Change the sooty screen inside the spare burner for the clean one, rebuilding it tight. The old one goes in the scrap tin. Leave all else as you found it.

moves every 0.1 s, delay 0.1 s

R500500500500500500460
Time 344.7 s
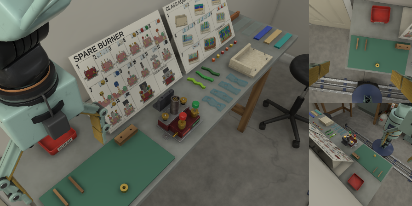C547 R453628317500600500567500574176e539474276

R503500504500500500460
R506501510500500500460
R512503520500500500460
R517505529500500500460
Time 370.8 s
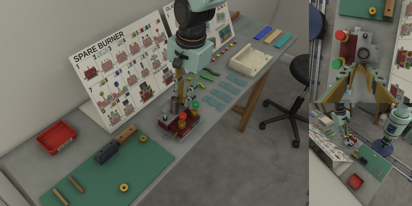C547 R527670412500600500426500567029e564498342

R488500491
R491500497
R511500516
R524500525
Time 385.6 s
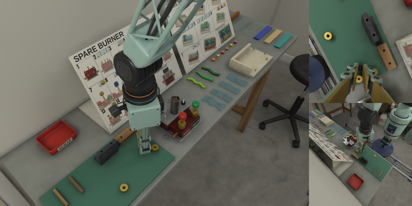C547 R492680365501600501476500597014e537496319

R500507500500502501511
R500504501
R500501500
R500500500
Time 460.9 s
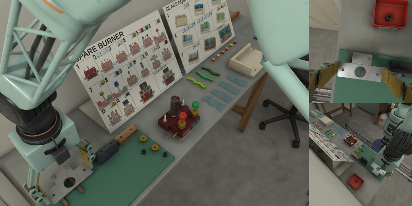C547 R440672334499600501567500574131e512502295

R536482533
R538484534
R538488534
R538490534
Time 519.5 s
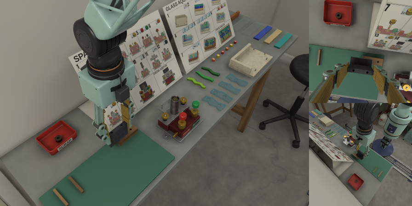C547 R473661371500600500566500575075e534494313

R537490538
R538494539
R538495539501501499500
R538497539
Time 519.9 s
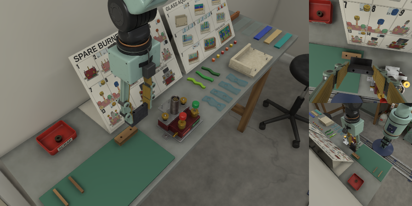C547 R489657388499600499567501575075e545492322

R537498538
R534500535
R530502530
R523503523
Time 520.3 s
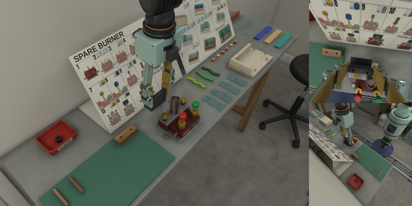C547 R505656404499600499567502574075e554494331

R516503516
R508502508
hold
hold
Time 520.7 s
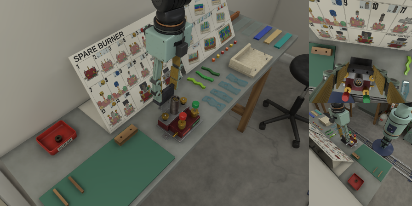C547 R511658410500600500567501574075e558495335

R499499500
hold
R500502500
R500505500500499500500
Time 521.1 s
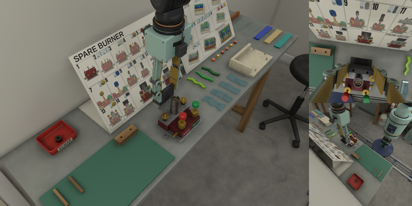C547 R510658410500600500567500574075e558495335

R499507500
R499508499
R500510500
R500512500
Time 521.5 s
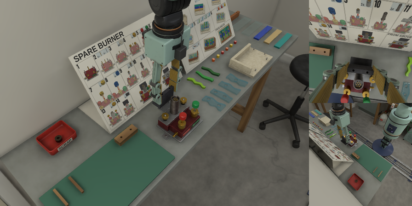C547 R510661410500600500566500575075e557497336

R500510500
R500507500
R500503500
hold
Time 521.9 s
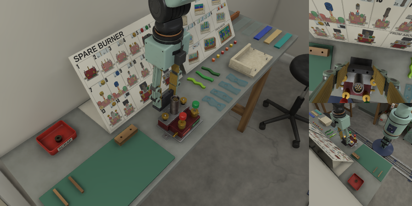C547 R510665410500600500566500575075e556499338

hold
R500501500500500500519
hold
hold
hold
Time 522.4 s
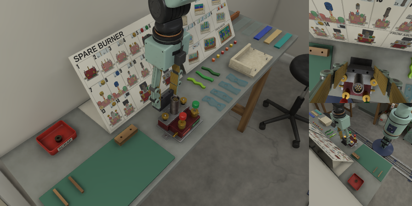C547 R510665410500600500566500575091e556499338

hold
hold
R500494500
R500484500
R500472500
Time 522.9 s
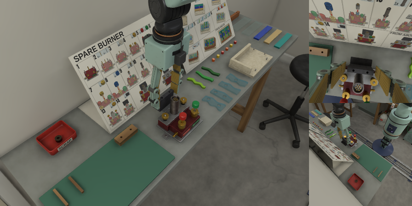C547 R510664410500600500566500575094e556498337

R500463500
R500461500
R500466500
R500478501
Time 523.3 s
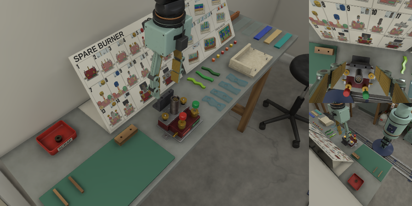C547 R510650410500600501566500575094e560491331

R500491500
R500499500
hold
R500500500
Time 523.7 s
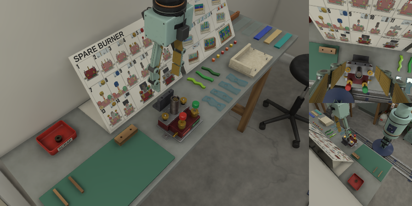C547 R510644410500600500566500575094e561489329

hold
hold
hold
hold
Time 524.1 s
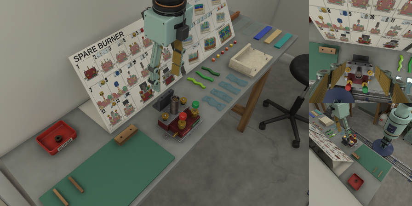C547 R510644410500600500566500575094e561489329

hold
hold
hold
hold
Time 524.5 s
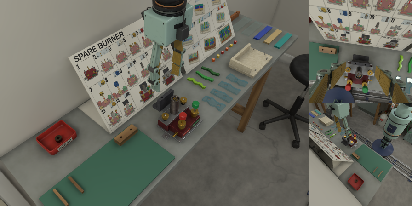C547 R510644410500600500566500575094e561489329

done
